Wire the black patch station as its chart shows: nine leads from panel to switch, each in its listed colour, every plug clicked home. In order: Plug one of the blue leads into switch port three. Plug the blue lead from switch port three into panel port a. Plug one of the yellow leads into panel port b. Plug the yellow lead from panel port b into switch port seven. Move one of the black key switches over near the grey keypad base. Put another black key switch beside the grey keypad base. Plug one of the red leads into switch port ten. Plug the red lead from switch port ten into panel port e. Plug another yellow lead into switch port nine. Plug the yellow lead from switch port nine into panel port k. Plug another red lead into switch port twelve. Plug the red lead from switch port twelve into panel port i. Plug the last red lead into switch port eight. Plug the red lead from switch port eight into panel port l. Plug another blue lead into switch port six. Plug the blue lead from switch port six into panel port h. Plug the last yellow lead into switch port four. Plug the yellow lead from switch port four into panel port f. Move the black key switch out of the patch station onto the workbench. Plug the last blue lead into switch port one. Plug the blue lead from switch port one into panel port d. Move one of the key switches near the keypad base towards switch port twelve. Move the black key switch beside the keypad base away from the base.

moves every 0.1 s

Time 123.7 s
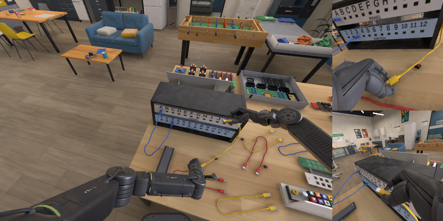C549 R577621343427567490486500599003t513529604i513551605m505538552r491536547l482535543e622586251 L550682312551585515529500404010t513476604i512445605m506463563r492466556l482467550e465617275 E500548

Lt500497500i500504500
Lt500497500i500504500
Lt500496500i500504500
Li501504500
Lt500496500i501505500
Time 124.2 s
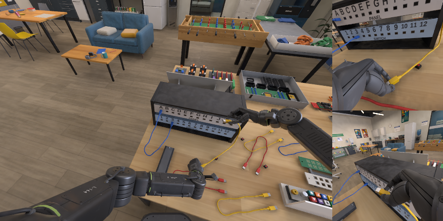C549 R577621343427567490486500599003t513529604i513551605m505538552r491536547l482535543e622586251 L550682312551585515529500404003t513472605i513449606m506463563r492466556l482467550e465617275 E500548

Lt500497499i500503499
Lt501491497i501509497m500500498r500500498l500500499
Lt501485494i502514494m500500497l501500498
Lt502485494i503515494r500500497
Lt502485495i503516494m500500497l501500498
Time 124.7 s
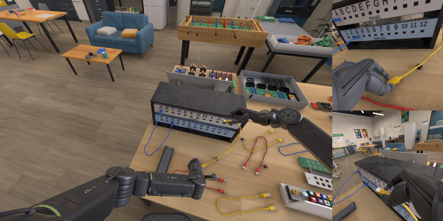C549 R577621343427567490486500599003t513529604i513551605m505538552r491536547l482535543e622586251 L550682312551585515529500404001t513470604i514451605m506463560r492466553l483467548e465617275 E500548

Lt502485495r500500498l500500498
Lm500500497r500500498l500500498
Lr500500498l500500498
hold
Lm500500498r500500498l500499498
hold
R499499498500501500500
R500497499500505499500 L499496499m500500498r500499498l500499499
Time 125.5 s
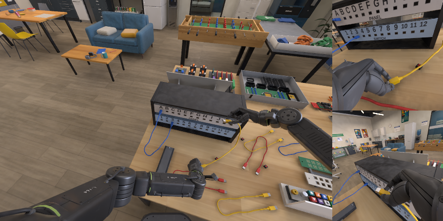C549 R577621343426567490487500599003t513529604i513551605m505538552r491536547l482535543e622586251 L550682312551585515529500404001t513470604i514451605m506463555r492466549l482466544e465617275 E500548

R502495499500511499500 L499493499e497502497
R503494500500516498500 L498488499e494504494
R504493500500520498500 L497483498e491506492
R504492500500524497500 L497475498e489506494
R504490500499527497500 L496469499t503485494m500499499r500499499e488503498
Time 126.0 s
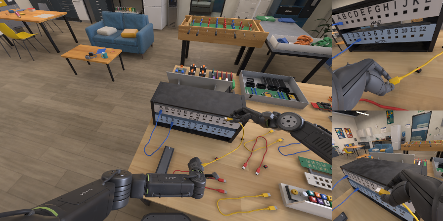C549 R579620344428569507511501599003t513529604i513551605m505538552r491536547l482535543e627577246 L549677312551585515529500404001t513470604i514451605m506463554r492465548l482465543e462618273 E500548

R503489500500529497500 L496462499e488499504
R503488501500530498500 L496456499e489496509
R503488502500530498500 L497450499e492494512
R505488503500530498500 L497447500e493493514
R506489503500528498500 L488449510500501500500e486489518
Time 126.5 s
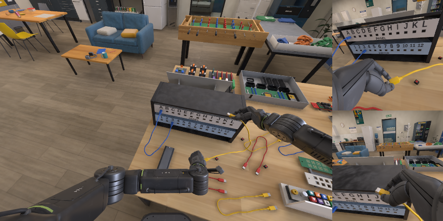C549 R581616346441573535552501586003t513529604i513551605m505538552r491536547l482535543e628575243 L548657312551585515529500404001t513470604i514451605m506462553r492464547l482465543e457617277 E500548

R505490503500525498500 L477453523500502500500
R504492502499522498500e490524506 L466455534500503500500
R502493502499519498500 L461455539500504500500e461474530
R501495501499513499500 L459455541500504500500e460470530
L460454541500504500500t504486495i502516493r499499500e461468527
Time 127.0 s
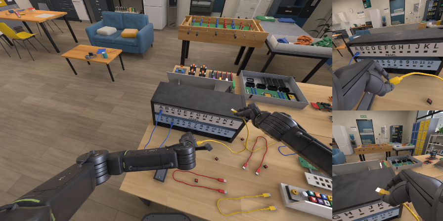C549 R584613347456574551576500565003t513529604i513551605m505538552r491536547l482535543e624585245 L535637325551585513524500403001t513470604i514451605m506462553r492464547l482465543e443608288 E500548

L461455539500504500500e463470521
L463456537501504500500e466471517
L466460534501503500500e470473513
L468464531500503500500
L472470527
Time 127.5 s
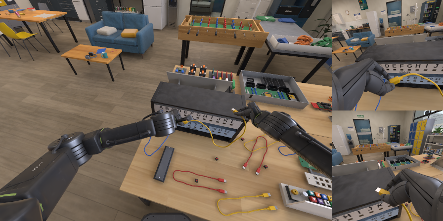C549 R584612348457574552577500564003t513529604i513551605m505538552r491536547l482535543e624585245 L520619342552585510519500402001t514470604i515451605m506462553r491464547l482465543e428596295 E500548

L476474522500502499500
L485483514
R499499498 L492491506
hold
hold
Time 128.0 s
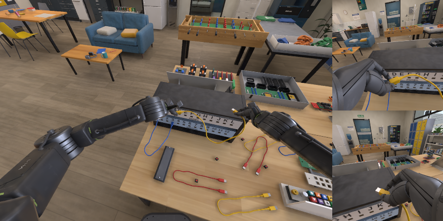C549 R584612347457574552577500564003t513529604i513551605m505538552r491536547l482535543e624585245 L514612348552585509517500401001t514470604i515451605m506462553r491464547l482465543e424591296 E500548

hold
B499503500
B497511500
B494524499
B491537499
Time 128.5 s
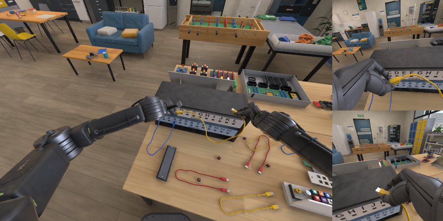C549 R582613347457574551577501564003t513529604i513551605m505538552r491536547l482535543e623585245 L512612348552585509517500401001t514470604i515451605m506462553r491464547l482465543e422591296 E500548

B488547499
B486555498
B486559498
B486560498
B486557499
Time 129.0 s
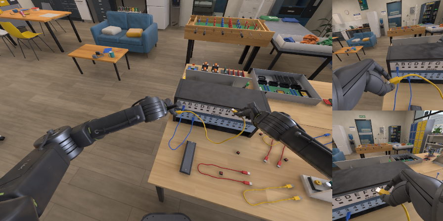C549 R584612347457574552577500564003t513529604i513551605m505538552r491536547l482535543e628585246 L514612348553585509517500401001t514470604i515451605m506462553r491464547l482465543e427591297 E500548

B487552498
B489543499
B492532499
B495519500
L505500500500500501500
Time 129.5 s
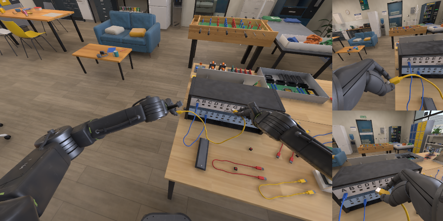C549 R585612348458574552577500564003t513529604i513551605m505538552r491536547l482535543e627585246 L515612348553584509517500401001t514470604i515451605m506462553r491464547l482465543e427591297 E500548

hold
hold
hold
hold
hold
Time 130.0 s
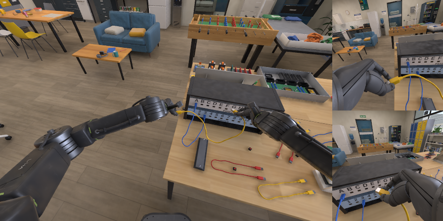C549 R584612347457574552577500564003t513529604i513551605m505538552r491536547l482535543e624585245 L513612348552585509517500401001t514470604i515451605m506462553r491464547l482465543e423591296 E500548

hold
hold
hold
hold
hold
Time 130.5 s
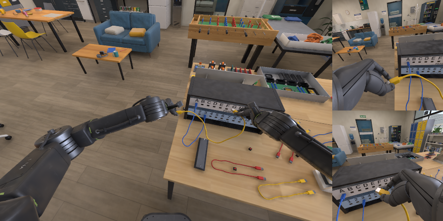C549 R584612347457574552577500564003t513529604i513551605m505538552r491536547l482535543e624585245 L514612348552585509517500401001t514470604i515451605m506462553r491464547l482465543e424591296 E500548

hold
R498500499500501500500
R500508500500505500500
R503519503500510500500
R506531505500516500500
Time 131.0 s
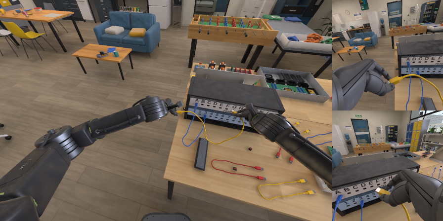C549 R585616348461574555581500558003t513529604i513551605m505538552r491536547l482535543e622589245 L514612348552585509517500401001t514470604i515451605m506462553r491464547l482465543e424591297 E500548

R507540508501521500500
R509550510501527501500e462548510
R510558511501531500500e454549514
R510562513501533500500e448546519
R510562514501533499500e445541523
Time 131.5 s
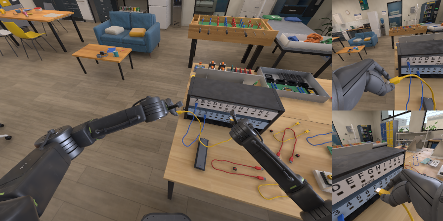C549 R591640354486573567598501520003t514529604i513551605m505538552r491536547l482535543e606608250 L514612348552585509517500401001t514470604i515451605m506462553r491464547l482465543e424591296 E500548

R509558516501530499500e448531527
R509551517501525499500e448524528
R508540520501517499500e454516527
R507531521501510500500
R505521520500505500500
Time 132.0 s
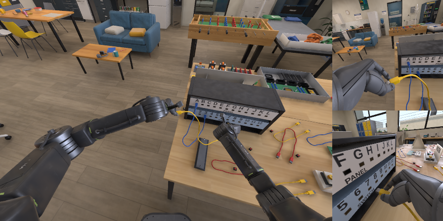C549 R596660363506572569600500491003t514529604i513551605m505538552r491536547l482535543e586618261 L514612348552585509517500401001t514470604i515451605m506462553r491464547l482465543e424591296 E500548

R504513516
R503506510
hold
R500500500
hold
hold
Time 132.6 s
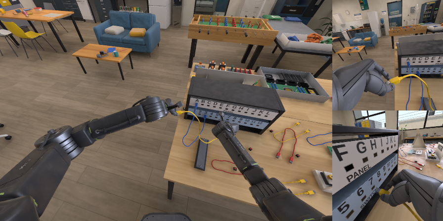C549 R596662367507573568599500489003t514529604i513551605m505538552r491536547l482535543e582618266 L514612348552585509517500401001t514470604i515451605m506462553r491464547l482465543e424591296 E500548

R501500502501502500500
R503500505501503500500
R504500507501503500500
R503499508
R501499506
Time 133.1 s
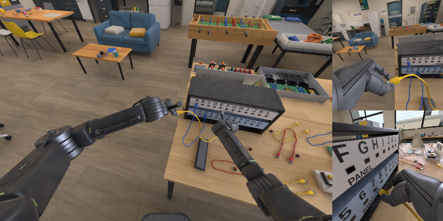C549 R598663369509572569599500486003t514529604i513551605m505538552r491536547l482535543e581617269 L514612348552585509517500401001t514470604i515451605m506462553r491464547l482465543e424591296 E500548

R501499504
R500499503
R501499502
R500499502
R500499503
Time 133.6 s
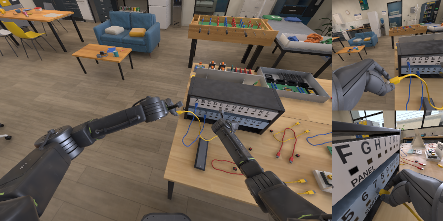C549 R598663371509572569599500486003t513529604i513551605m505538552r491536547l482535543e580616271 L514612348552585509517500401001t514470604i515451605m506462553r491464547l482465543e424591297 E500548

hold
hold
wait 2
R500499502
Rt502517494i503484494m500500501
R500499503t502520492i503480492
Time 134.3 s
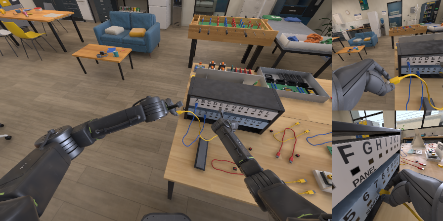C549 R598663372509572569599500486002t513530604i514551605m505538553r491536547l482535543e580616272 L514612348552585509517500401001t514470604i515451605m506462553r491464547l482465543e424591297 E500548

R500500504t503521491
R500500505i500479491
R498500505t503516493i492483492
R499500503t503508497i497494497
Rt506504499i500496498
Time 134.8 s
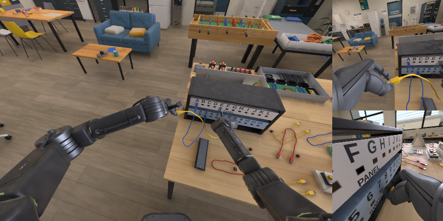C549 R598663373509572569599500486000t508542600i516539601m505538553r491536547l482535543e579615273 L514612348552585509517500401001t514470604i515451605m506462553r491464547l482465543e424591296 E500548

Rt505488505i498507505m500499509r500498508l501498507
hold
Ri498505504
Rt505499501i499503501
R501499500t503512497i501493497m500500499r500500499l500500499
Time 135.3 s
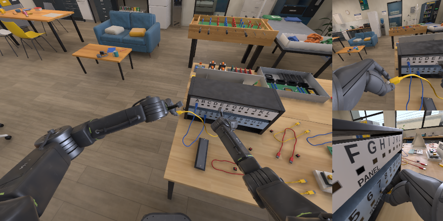C549 R598663373509572569599500486000t511531604i514540604m505537562r492534555l482533550e579615273 L514612348552585509517500401001t514470604i515451605m506462553r491464547l482465543e424591296 E500548

Rt504521492i503486492m500500497r500500497l500500498
Rt504523491i504484491
Ri503484491m500500497r500500498l501500498
Rt505518492i502487493m500500497r500500498l501501498
Rt505507497i501496498r500500498
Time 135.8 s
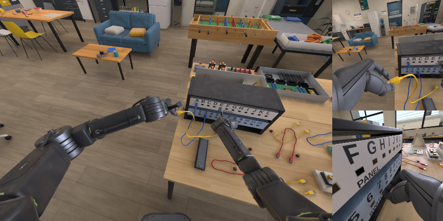C549 R598663374509572569599500486000t508540602i516536602m505537557r492534551l483533547e579615273 L514612348552585509517500401001t514470604i515451605m506462553r491464547l482465543e424591296 E500548

Rt505498501i500504502m500500497r500500498l500500498
Rr500500498l500500498
Rt504498501r500501499
Rt504499500m500500501l500501500
hold
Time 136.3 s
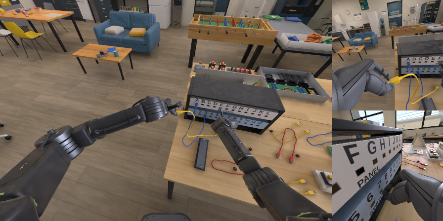C549 R598663374509572569599500486000t508537602i516539604m505537556r492534550l482534545e579615273 L514612348552585509517500401001t514470604i515451605m506462553r491464547l482465543e424591296 E500548

Rt504499500r500500501l500500501
Rm500500501r500500501
hold
Ri501503501
hold
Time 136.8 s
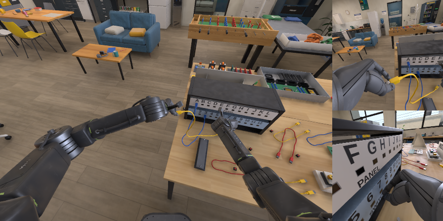C549 R598663374509572569599500486000t508536602i516539604m505537557r492534551l482534546e579615273 L514612348552585509517500401001t514470604i515451605m506462553r491464547l482465543e424591296 E500548

hold
hold
Rt503499500
hold
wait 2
R499494492500496500500t502490502i499510501m500500505r500500503l500500502 L506507497500504502500
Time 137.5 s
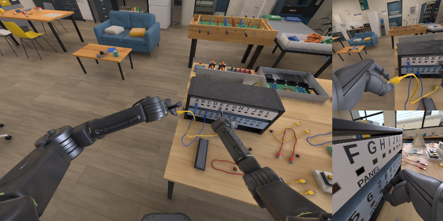C549 R598663373509572569599500486000t510535602i517542605m505537557r492534551l482534546e579615273 L514612348552585509517500401001t514470604i515451605m506462553r491464547l482465543e424591296 E500548

R498489485500493500500t501485502i498516501 L514514494500508503500
R498486480500490500500t501488502m500500505r500500502 L522522492500513505500
R498485479500489500500m500500502r500500502l500500501 L525525490500515506500
R499485480500489500500t501498500i498502500l500500501 L524523491500514506500
R498486480500489500500t501500500l500500501 L519519493500511504500
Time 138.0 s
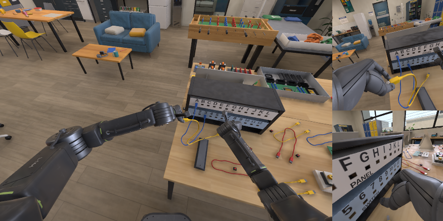C549 R597657366499572569600501501013t512522604i514558606m505536562r492534554l482534548e587617262 L523622345546589499498500400001t514470604i515451605m506462553r491464547l482465543e429593297 E500548

R498486480501489500500r500500501 L511512496500507502500
R496485480501489499500t500497500i499502499l501499502
R488482483501486499500t500496500i499503499l501499501e524492480
R479480486501482500500
R470477488501477500500t501499500
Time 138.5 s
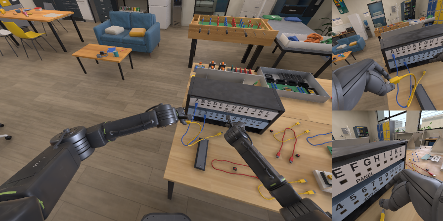C549 R592650359484571568597500523018t512518604i513560605m505536562r492534555l482533550e597615252 L525625344545589497494500400001t514470604i515451605m506462553r491464547l482465543e432593298 E500548

R464475488501474501500
R459470486501470501500 L499499499
R455468485501467501500e532473492
R452466484502465501500e533468497
R451466484502464501500
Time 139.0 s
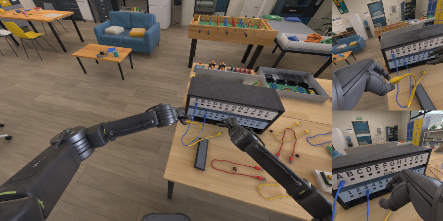C549 R573637352455570555577499564017t513519604i512560605m505536562r492534555l482533550e610606247 L525625344545589497494500400001t514470604i515451605m506462553r491464547l482465543e432593298 E500548

R451465485501463502500
R451465485501464502500
R454466486501466502500
R457468487501468502500
R462472489501472502500
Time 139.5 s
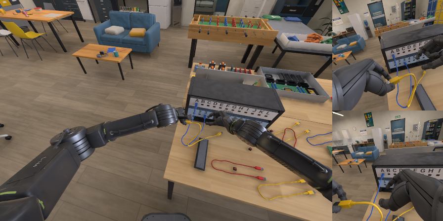C549 R552623346432568526536500593017t513519604i512560605m505536562r492534555l482533550e619592252 L525625344545589497494500400001t514470604i515451605m506462553r491464547l482465543e432593298 E500548

R467475491500475502500
R471479492500479502500
R475482494499482501500 L499499499501500500500
R483488498495488502500 L499499498507500500500
R492493503489494502500 L498499497514500499500
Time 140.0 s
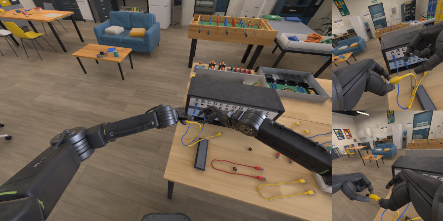C549 R541616343426567505510504599017t513519604i512560605m505536562r492534555l482533550e621585259 L525625344545590501494504400001t514470604i515451605m506462553r491464547l482465543e432594297 E500548

R498497506484498502500 L498500496519500498500e493510491
R499499507482500501500 L499500495520500498500
R499500507482500501500 L499500495520500498500
R499501507483500501500 L499500495520500498500
R500501506483500501500 L499500496521500498500
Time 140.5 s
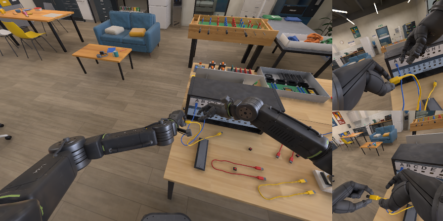C549 R541616345424564487508530595017t513519604i512560605m505536562r492534555l482533550e618584267 L525624344547584528494534406001t514470604i515451605m506462553r491464547l482465543e429599293 E500548

R500502505483500501500 L499501496521500498500
R499501503488500501500 L499501495521500498500e498515485
R499500501 L499501495521500498500e498514486
L499501496521500497500
R499499499 L499501496521500498500
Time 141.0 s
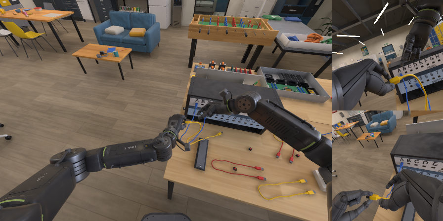C549 R541616346423561478508542590017t513519604i512560605m505536562r492534555l482533550e615584271 L525625343549570552496562421001t514470604i515451605m506462553r491464547l482465543e428606286 E500548

L499501496521500498500
L499501496521500498500
L499502497521500498500
L499502497521500498500e505507493
L499502497521501498500
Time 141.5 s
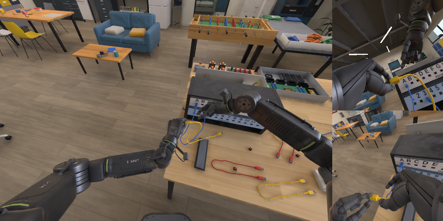C549 R541616347423561478508542590017t513519604i512560605m505536562r492534555l482533550e615584272 L525625343550549571498583444001t514470604i515451605m506462553r491464547l482465543e429612280 E500548

L499502497520501498500
L499501498514500498500
L499500498507500499500
hold
hold
hold
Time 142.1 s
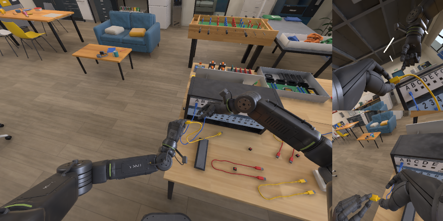C549 R541616347423561478508542590017t513519604i512560605m505536562r492534555l482533550e615584272 L525625343551537577499591458001t514470604i515451605m506462553r491464547l482465543e431613279 E500548

hold
R491505496500503500500
R482511493500505500500
R475517491500507499500e494509502
R474518491500507499500
R478515492501505500500
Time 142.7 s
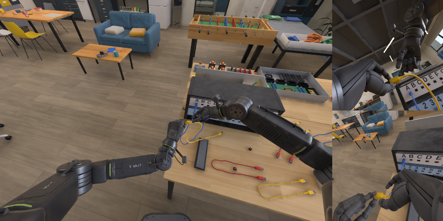C549 R534621345422561484515542589017t513519604i512560605m505536562r492534555l482533550e613587272 L525625343551537577499591458001t514470604i515451605m506462553r491464547l482465543e431613279 E500548

R484512494
R491508496
hold
hold
Rt500502500i500498500
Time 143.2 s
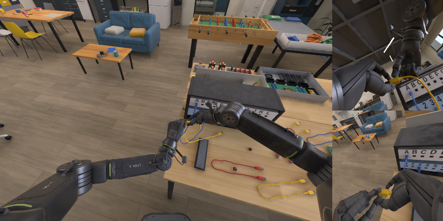C549 R530625343422561486516542589017t513519604i512560605m505536562r492534555l482533550e612589272 L525625343551537577499591458001t514470604i515451605m506462553r491464547l482465543e431613279 E500548

Rt500505500i500496500
hold
Rt500504500i500496500
Rt500503500i500496500
Rt500503500i500496500
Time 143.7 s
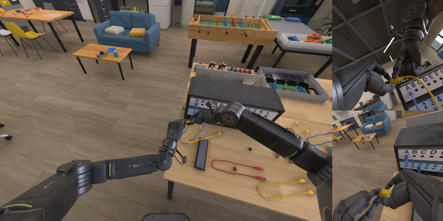C549 R530625343422561486516542589009t513524604i513556605m505536562r492534555l482533550e612589272 L525625343551537577499591458001t514470604i515451605m506462553r491464547l482465543e431613279 E500548

Rt500503500i500496500
Rt500503500i501496500
Rt500503500i500501500
R499499498t500503500i500501500
Rt500504500
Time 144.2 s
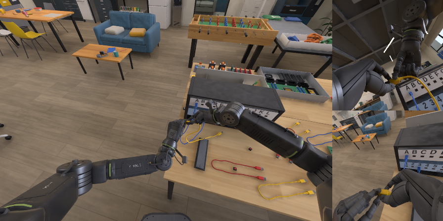C549 R530625343422561486516542589005t513528604i513554605m505536562r492534555l482533550e612589272 L525625343551537577499591458001t514470604i515451605m506462553r491464547l482465543e431613279 E500548

hold
hold
Rt500504499i500494499m500500499
Rt500508497i501490497m500500498r500500498l500500498
Rt501512496i502486496m500500497
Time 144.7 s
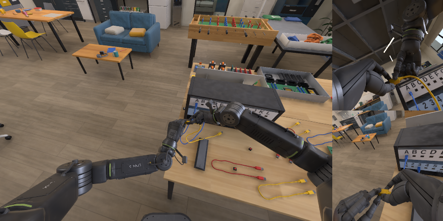C549 R530625343422561486516542589002t513530604i513553605m506537561r492534554l482533549e612589272 L525625343551537577499591458001t514470604i515451605m506462553r491464547l482465543e431613279 E500548

Rm500500497r500500498l501500498
Rm500500497r500500498l501500498
Rm500500497r500500498
Rr500500498l500500498
Rm500500497r500500498l500500498
hold
Rm500500498r500500498l500501498
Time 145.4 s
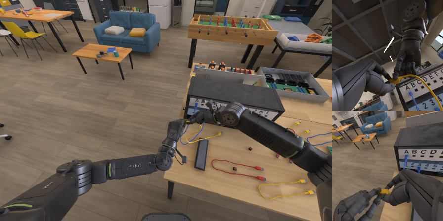C549 R530625343422561486516542589001t513530604i513552605m506537555r492534550l483533545e612589272 L525625343551537577499591458001t514470604i515451605m506462553r491464547l482465543e431613279 E500548

Rm500500498r500500498 Lt505486495
Lt504489496i501512495
Lt501496499i500504499
Rm500501499r499501499l500501499 Lt499500500i500499500
Lt499501500i500499500
